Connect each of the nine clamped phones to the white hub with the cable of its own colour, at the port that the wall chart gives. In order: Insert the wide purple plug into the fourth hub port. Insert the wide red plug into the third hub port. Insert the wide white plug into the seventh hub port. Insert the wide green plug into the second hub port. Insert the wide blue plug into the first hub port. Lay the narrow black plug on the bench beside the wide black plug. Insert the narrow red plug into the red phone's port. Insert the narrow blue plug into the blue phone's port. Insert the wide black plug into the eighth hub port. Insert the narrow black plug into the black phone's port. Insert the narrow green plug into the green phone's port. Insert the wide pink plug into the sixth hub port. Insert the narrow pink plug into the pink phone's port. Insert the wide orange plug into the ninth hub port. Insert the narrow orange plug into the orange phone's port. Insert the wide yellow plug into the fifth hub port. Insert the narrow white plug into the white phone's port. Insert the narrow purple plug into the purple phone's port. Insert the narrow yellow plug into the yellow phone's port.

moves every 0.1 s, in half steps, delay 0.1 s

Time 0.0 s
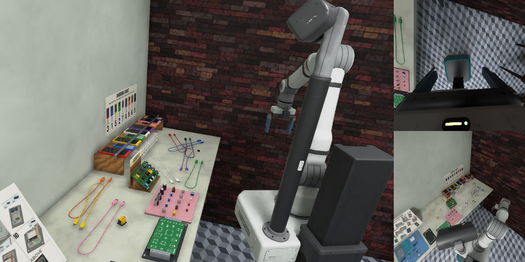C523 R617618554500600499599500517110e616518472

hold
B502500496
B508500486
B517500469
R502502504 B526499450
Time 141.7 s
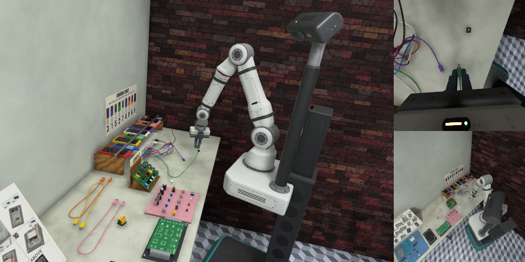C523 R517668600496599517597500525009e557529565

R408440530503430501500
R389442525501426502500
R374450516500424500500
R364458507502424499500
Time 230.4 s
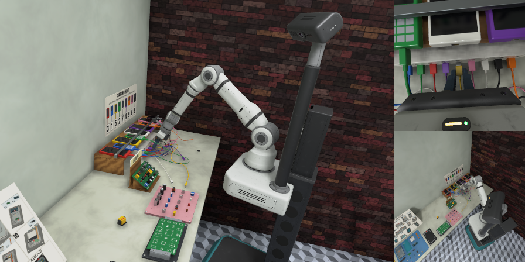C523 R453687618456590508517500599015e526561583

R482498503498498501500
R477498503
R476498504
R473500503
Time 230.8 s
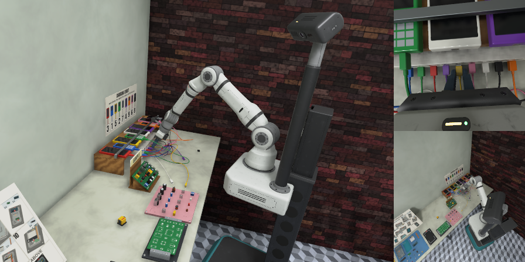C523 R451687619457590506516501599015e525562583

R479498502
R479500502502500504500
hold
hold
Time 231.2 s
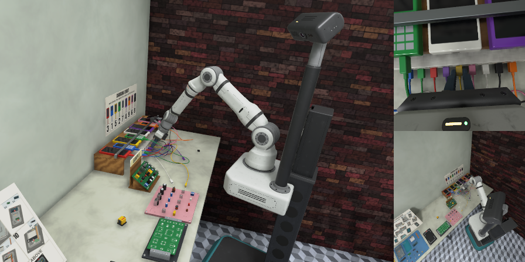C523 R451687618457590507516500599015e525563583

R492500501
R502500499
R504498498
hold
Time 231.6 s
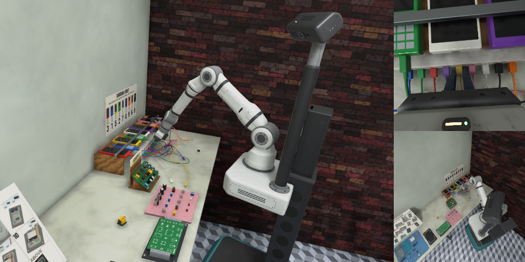C523 R451687618456589507516500599015e526562583

R504498498
hold
hold
R502498499
hold
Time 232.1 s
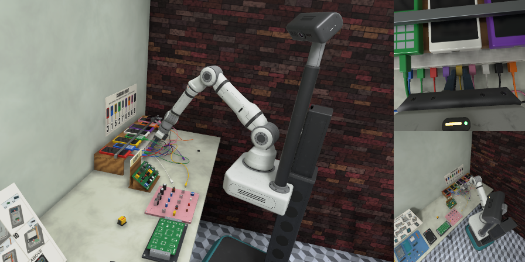C523 R451687618456589507516500599015e526562583

hold
hold
R500500500
hold
hold
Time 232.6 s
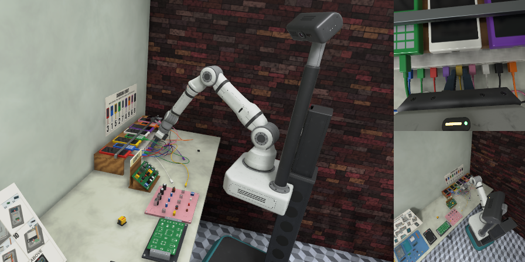C523 R451687618456589507516500599015e525562583

hold
R500498500500500500513
hold
hold
hold
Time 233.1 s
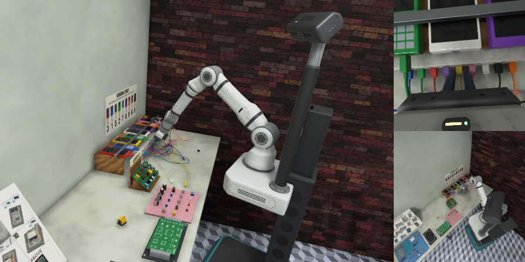C523 R451687618456589507516500599027e526562583

R500500500
hold
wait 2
R510478498500500500496
R520454496
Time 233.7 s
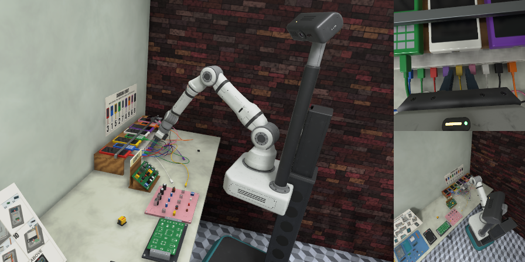C523 R451687618456589507516500599027e526561583

R533422495
R542406491500498500500
R550394475500488496500
R560398451499472492500
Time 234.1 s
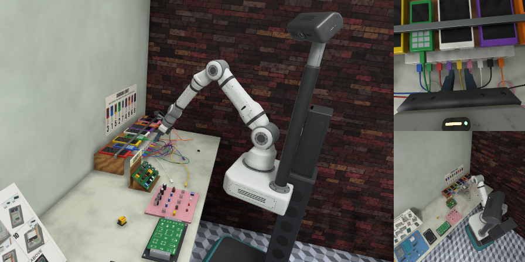C523 R458672617456589507515500599023e537547578

R559426417501446487500
R554460391501424482500
R547488374503412477500
R544498371508408477500
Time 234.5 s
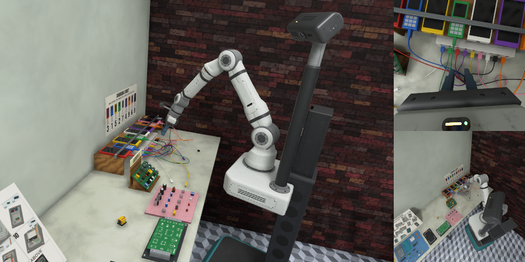C523 R469658600465593492476499597023e545537569

R545504373511408480500
R544504376514408481500
R546506381515408483500
R547510385518408486500
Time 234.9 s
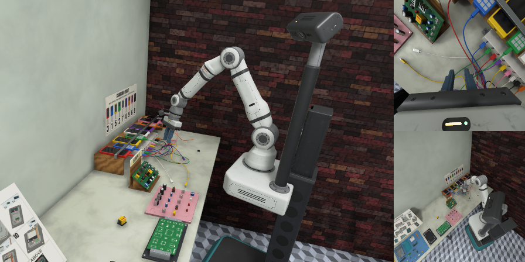C523 R478659575486598484423499564023e545534558

R554518391520410490500
R558528396521410493500
R561540401521410498500
R554552406520414500500
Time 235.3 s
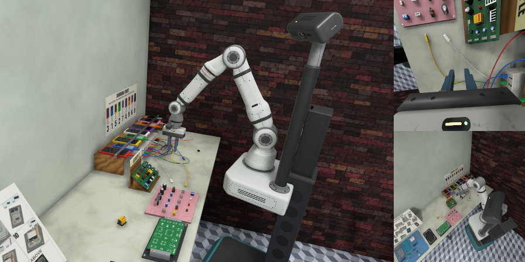C523 R489663553500600494400500506023e545532546

R530560416514434503500
R503564429510456502500
R483556453504478500500
R478540472
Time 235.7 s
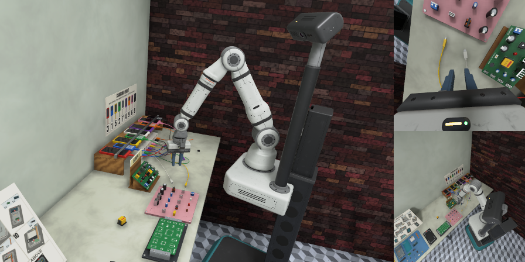C523 R493675538499600504407500465023e538536536

R486520488498498501500
R496508495
hold
hold
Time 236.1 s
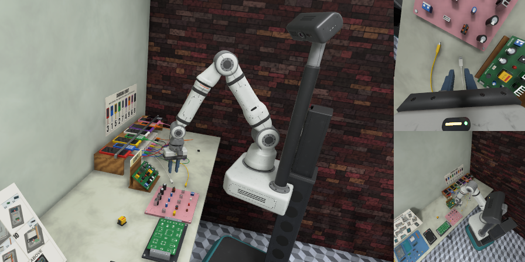C523 R491679535499600504407500463023e535539535

R497514497501502508495
R496530495500504515500
R497544493501504513500
R500546494500502506500
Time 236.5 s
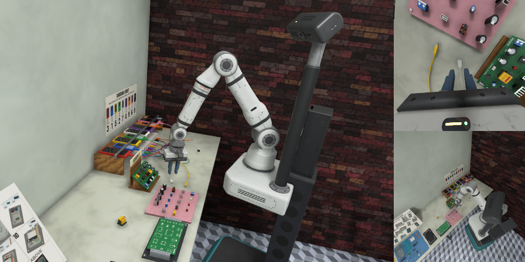C523 R490683535493600504407494464018e532541534

R498540496
R499530498501500502500
R500520500
R500512500
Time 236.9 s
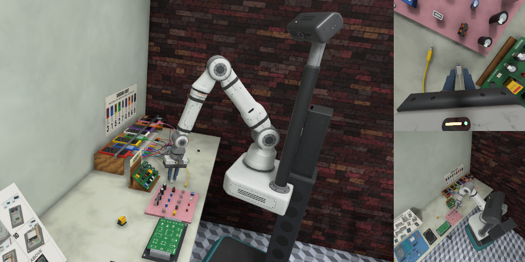C523 R490691534491599505407493465018e527545533

R501508502
R501506502
R500504500
R500502500
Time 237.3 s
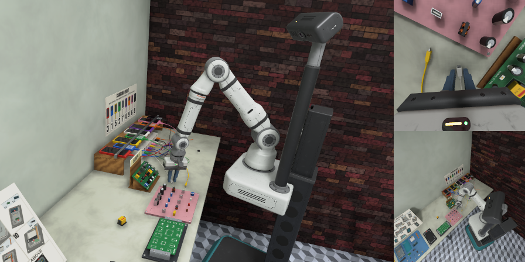C523 R490692534491599505407493465018e526546533

hold
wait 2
R500500500500500500481
hold
hold
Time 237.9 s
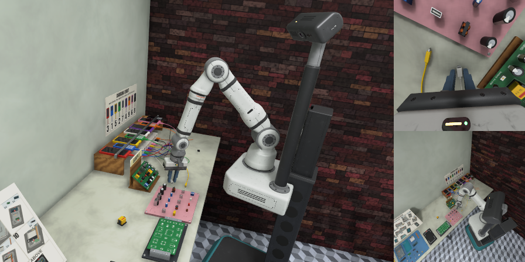C523 R490693534491599505407493465014e526547533

hold
hold
hold
R502482499
R504464498
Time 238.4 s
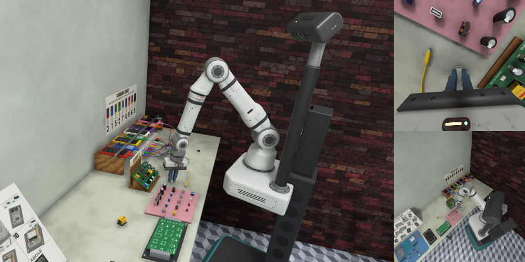C523 R490692534491599505407493465011e527546533

R506456498
R504464498
R502480499
hold
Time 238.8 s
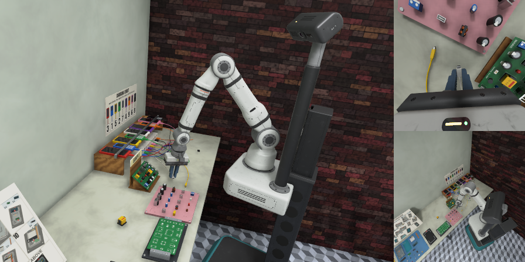C523 R490685534490599505407493465011e532541534

hold
hold
R501480502503502497500
R501458508503508492500
R499436529502524490500
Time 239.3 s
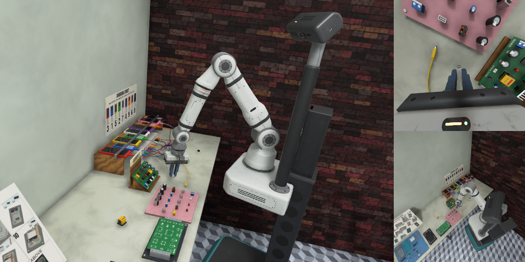C523 R491681534493600506406496466011e535539534

R496428554501544491500
R492430579500566494500
R491436593500580496500
R490442600499586498500
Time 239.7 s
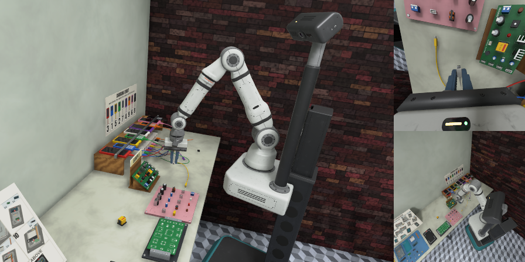C523 R490667548501600507400500507011e543533541

R487444603500586500500
R483450605500586500500
R477456607500586500500
R466468612500584500500
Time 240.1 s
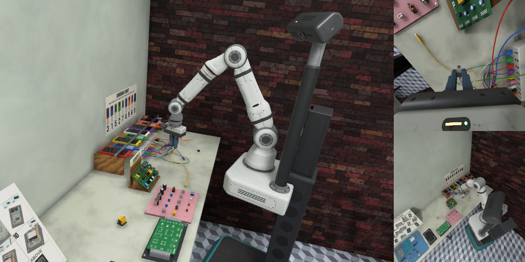C523 R486657569504600505422500562011e546532551

R454478614500582500500
R442490615502576499500
R434500612503570501500
R431508609501566502500
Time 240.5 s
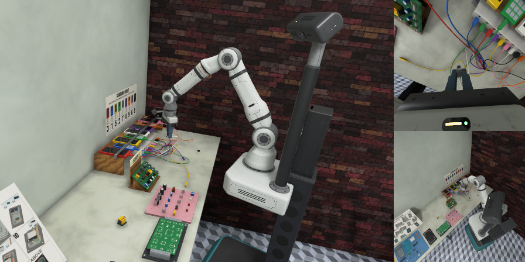C523 R476654592507600502465500594011e539538562

R428512608501564502500
R425522601501560502500
R423534591501552502500
R430548566501538502500
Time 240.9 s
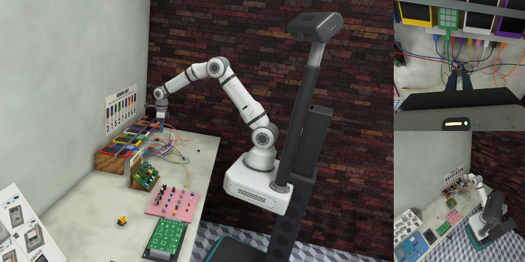C523 R461658612507600499506500600011e528553575

R440556544501524502500
R456550520
R471538508
R485518500
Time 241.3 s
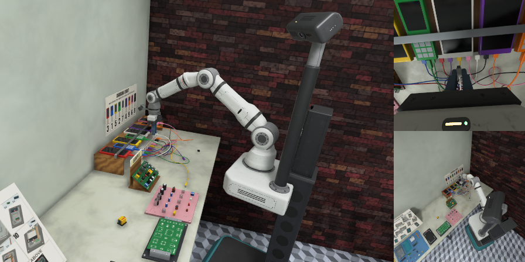C523 R452668619506600499517500599011e520566580

R495508498
hold
hold
R494500502501500497500
